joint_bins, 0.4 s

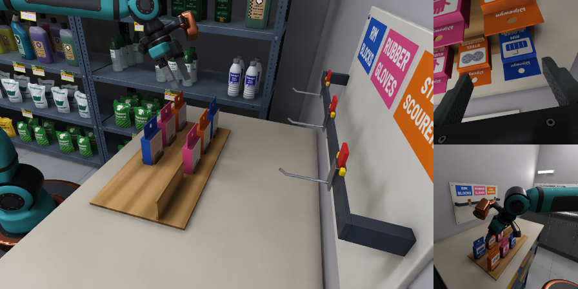R joints -8 -10 105 -17 61 36, 647 27 188, 45 -19 -87, 38 92 -1, 83. Camera 643 -777 481, 14 82 -55, 99 -12 6

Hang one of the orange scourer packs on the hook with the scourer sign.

115 121 139 123 129 143 192
